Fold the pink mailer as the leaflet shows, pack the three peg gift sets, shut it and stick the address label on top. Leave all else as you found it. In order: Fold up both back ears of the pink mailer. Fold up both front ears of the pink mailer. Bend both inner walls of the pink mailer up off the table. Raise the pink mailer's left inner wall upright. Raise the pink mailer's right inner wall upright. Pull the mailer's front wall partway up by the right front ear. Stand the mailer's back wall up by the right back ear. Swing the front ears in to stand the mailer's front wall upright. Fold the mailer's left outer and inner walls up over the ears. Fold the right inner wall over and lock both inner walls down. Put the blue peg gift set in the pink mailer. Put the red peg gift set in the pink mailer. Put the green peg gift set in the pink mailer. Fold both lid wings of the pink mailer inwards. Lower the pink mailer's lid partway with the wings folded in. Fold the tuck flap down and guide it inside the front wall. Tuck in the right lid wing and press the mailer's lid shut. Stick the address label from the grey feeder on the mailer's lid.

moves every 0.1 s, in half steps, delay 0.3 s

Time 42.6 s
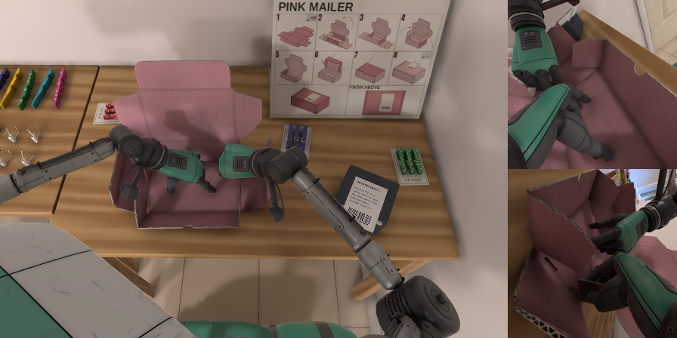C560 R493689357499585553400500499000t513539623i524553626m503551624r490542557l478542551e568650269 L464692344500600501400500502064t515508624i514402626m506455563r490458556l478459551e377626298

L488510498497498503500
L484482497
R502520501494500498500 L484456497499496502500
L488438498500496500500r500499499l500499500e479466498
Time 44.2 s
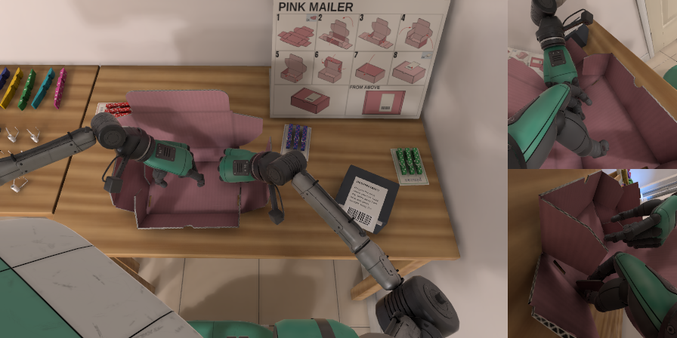C560 R493691356499586551400500499000t515539624i525551625m508550625r490543556l478542551e568650269 L460678342498600500400498500041t515492619i515415620m506457574r490460566l479461560e369619295

L480468468503502484500t500498495i500500499m500500501r500499500
Ri491484492 L481476463505502475500t500501493i500499492m500500501r500500501
L483484462508502472500t500500495i500501494
L481494460508502472500t500501498
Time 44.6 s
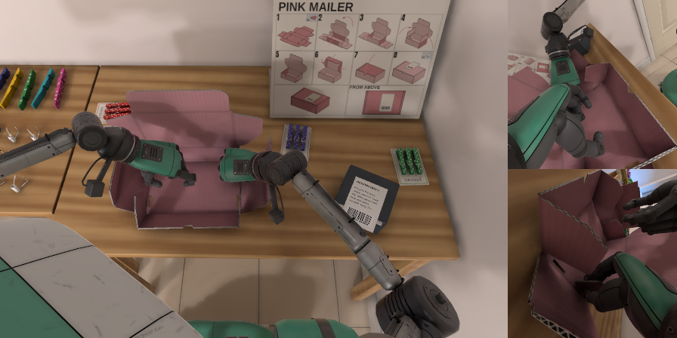C560 R493691356499586551400499500000t515538624i528550625m507550624r490543556l478542551e568650268 L456671336505600502400505500031t516485613i516420614m506457575r490459566l479461559e362617290

L478500461508502472500
Rt507530486 L477510462508502475500
L479516463507502480500
L479520469504500485500
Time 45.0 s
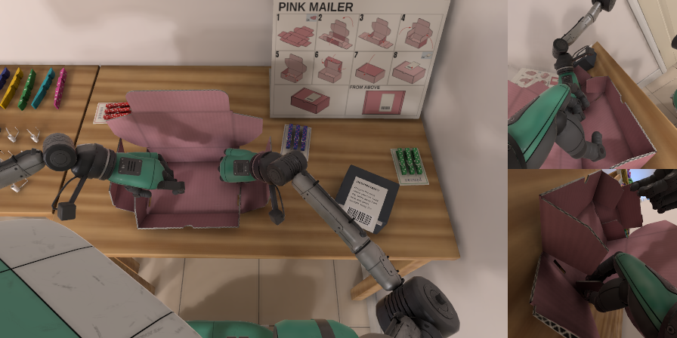C560 R493691356499586551400500499000t514538624i524551625m507550624r490543556l478542551e568650268 L453668328524597508403524502030t516484607i516421608m506457575r490460567l479461560e352619277

L482520475503500490500
L486518480504502493500
L489516488502502494500
R499518502 L493520505
